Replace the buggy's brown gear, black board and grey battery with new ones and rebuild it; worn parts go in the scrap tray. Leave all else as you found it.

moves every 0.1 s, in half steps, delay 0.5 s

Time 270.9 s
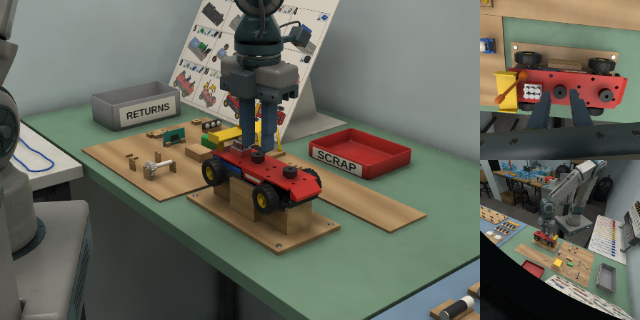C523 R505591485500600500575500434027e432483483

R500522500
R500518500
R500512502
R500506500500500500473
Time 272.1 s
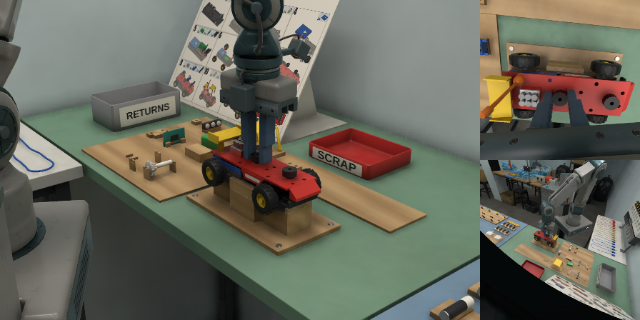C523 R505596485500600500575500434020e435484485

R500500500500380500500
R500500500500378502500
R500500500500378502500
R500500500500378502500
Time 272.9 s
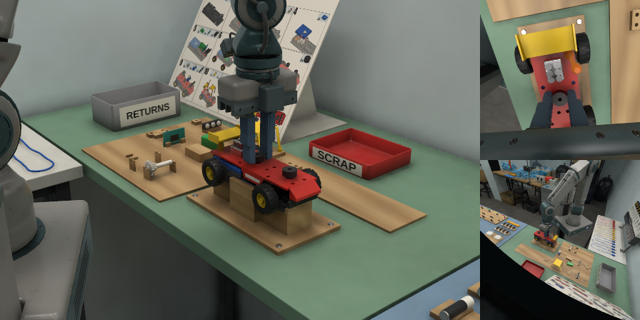C523 R505596485500600500576500564020e438481475

R500500500500378500500
R500500500500380500500
R500500500500380500500
R500500500502378500500
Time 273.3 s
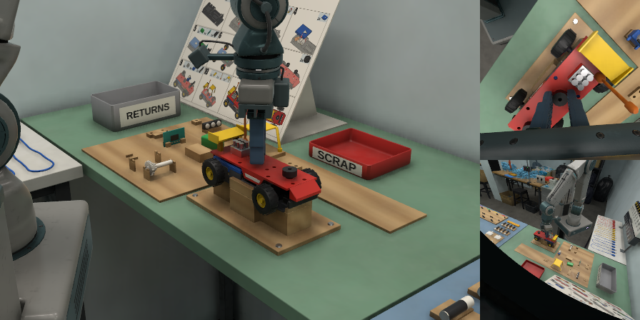C523 R505596485500600500498500600020e440481470

R500500500502378502500
R500500500500378502500
R500500500500378500500
R498500500500380500500
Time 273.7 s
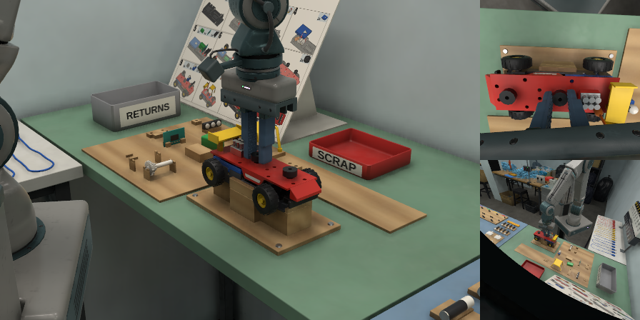C523 R505596485500600500421500562020e441480466

R498500500500380500500
R500500500500378500500
R500500500500378502500
R500500500500398502500
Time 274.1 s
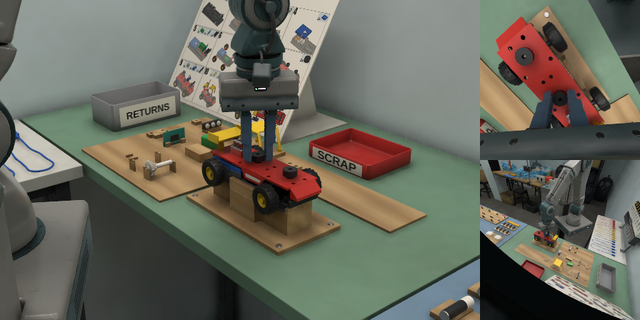C523 R505596485500600500401500488020e442480463

R500500500500442500500
hold
hold
R500500500500500500510
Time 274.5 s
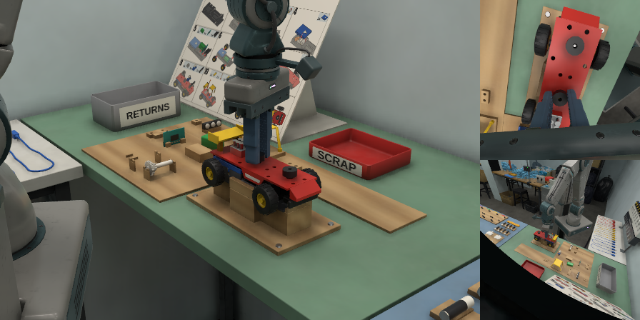C523 R505596485501600500457500410020e443480460

R500500500500500500507
R500500500500504500500
R500500500500542500500
R500500500500588500500
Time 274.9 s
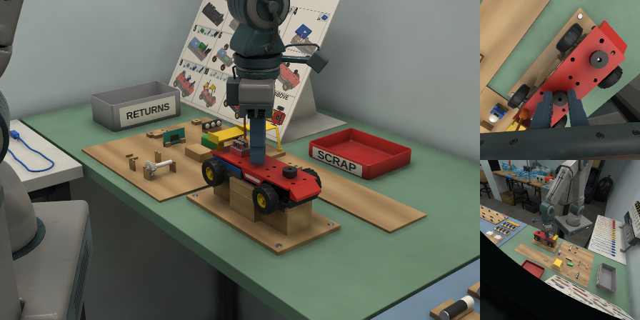C523 R505596485500600500492500400020e444480458

R498500500500614500500
R498500500500620500500
R500500500498622500500
R502500500498622500500e498500509
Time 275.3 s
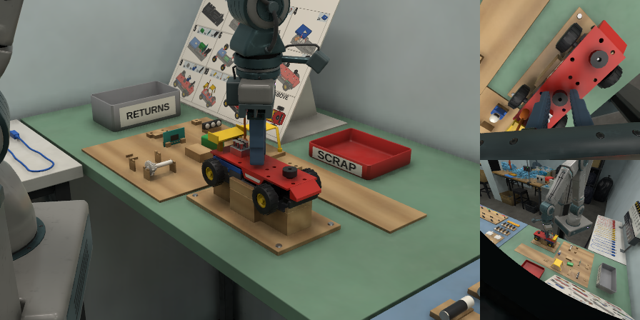C523 R505596485500600500491500400027e444480458

R500500500500620500500
R500500500500620500500
R500500502500622500500
R500500502498622500500
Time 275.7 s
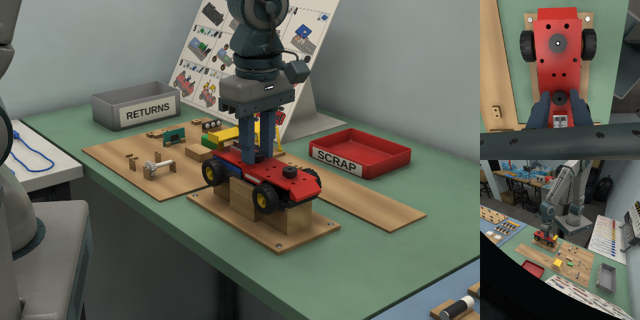C523 R505596485500600501419501441027e443480461

R500498498498622500500
R500500500500620500500
R500500500500620500500
R500500500500622500500
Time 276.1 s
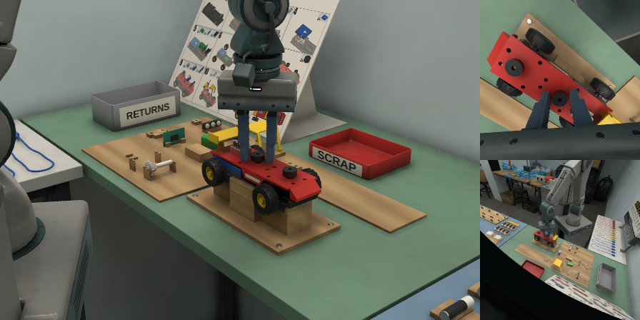C523 R505596485500600500401500515027e442480463

R500500500500622500500
R500500500500620500500
R500500500498620500500
R500500500498622500500
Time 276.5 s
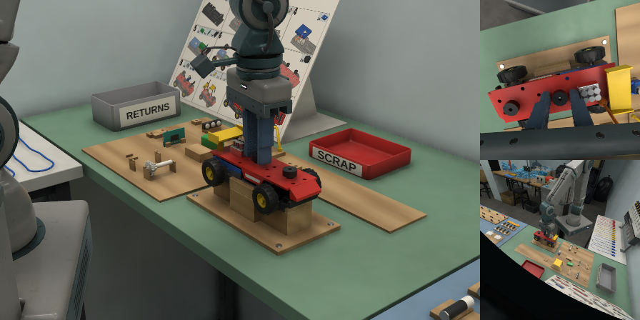C523 R505596485500600500459500591027e441480467

R500500500500622500500
R500500500500622498500
R498500500500620500500
R498500500500620500500
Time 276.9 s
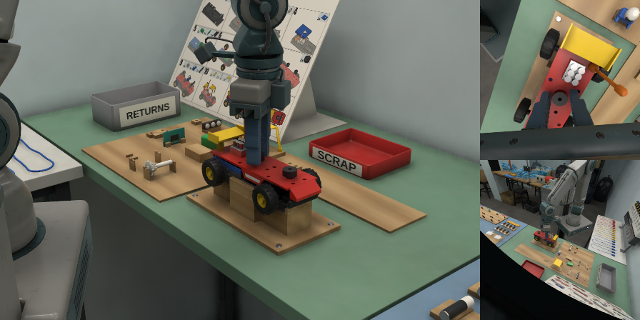C523 R505596485500600500546500589027e439481471

R500500498498622500500
R500500500498618500473e490510531
R500500502500580500500
R500500500500534500500
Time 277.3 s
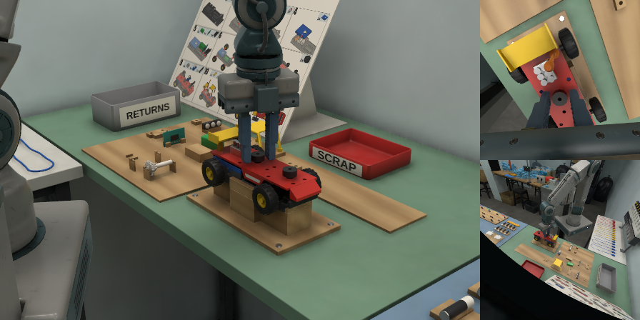C523 R505596485500600500598500520027e437482477

hold
R500500500500496500500
R500500500500460498500
R500500500500412500500
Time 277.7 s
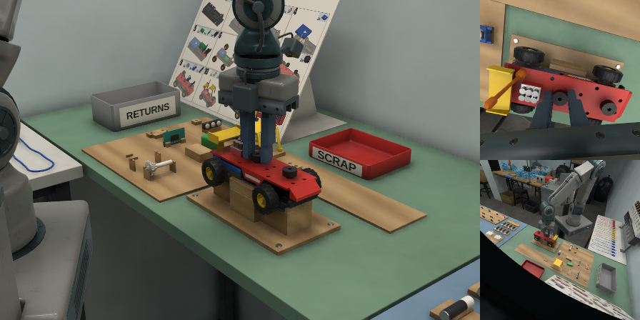C523 R505596485500600500584500446021e435484483

R500500500502386500500
R500500500502380500500
R500500500500378500500
R500500500500378502500
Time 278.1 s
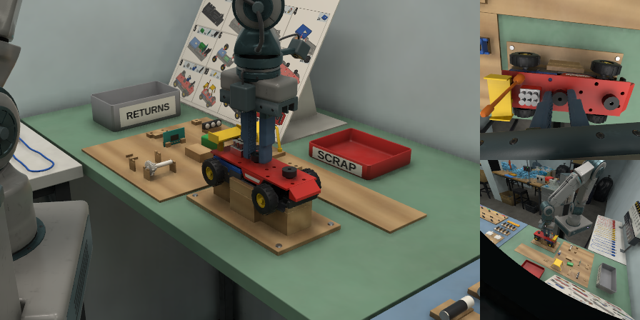C523 R505596485500600500578500437020e435484484

R500500500502378502500
R500500500502378502500
R500500500500380500500
R500500500500380500500
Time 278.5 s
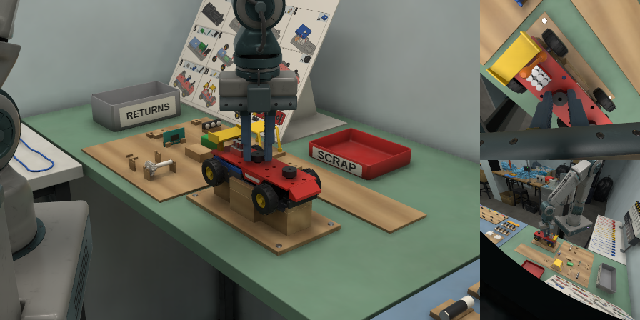C523 R505596485500600500599500514020e437482478

R500500500500380500500
R500500500500378500500
R500500500500378500500
R500500500500378502500
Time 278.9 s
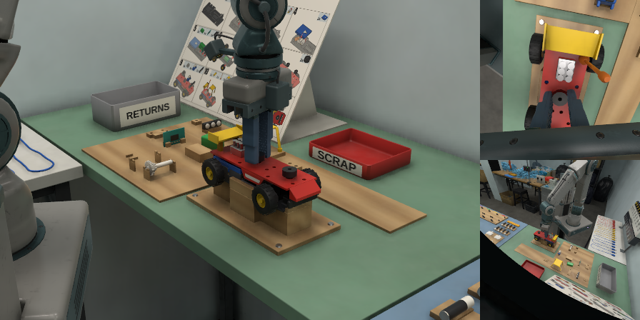C523 R505596485500600500551500586020e439481472

R500500500500378502500
R500500500500380500500
R500500500502380500500
R500500500500378502500
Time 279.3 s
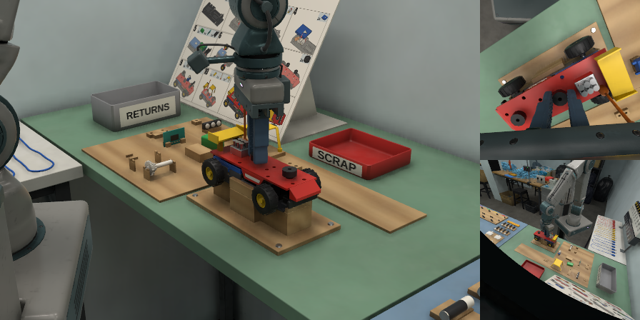C523 R505596485501600500465500594020e440480468

R500500500500378502500
R500500500500380500500
R498500500502380500500
R500500500500378502500
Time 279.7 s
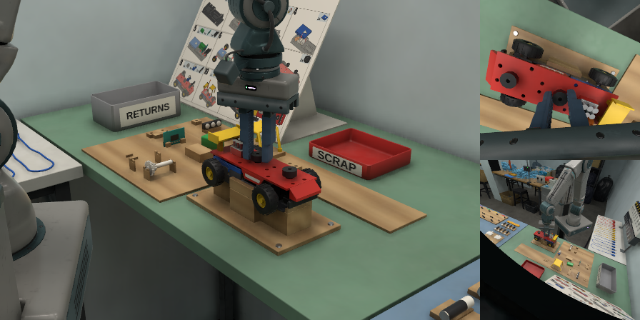C523 R505596485501600500405501532020e441480465

R500500500500378502500
R500500500500382500500
R500500500502418500500
R500500500500466500500
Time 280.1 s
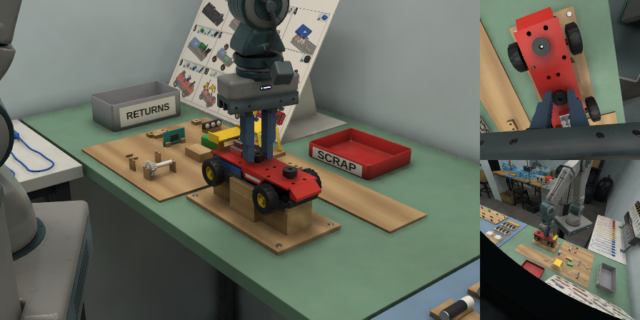C523 R505596485501600500415501447020e442480461

hold
hold
R500500500500500500510
R500500500500500500507
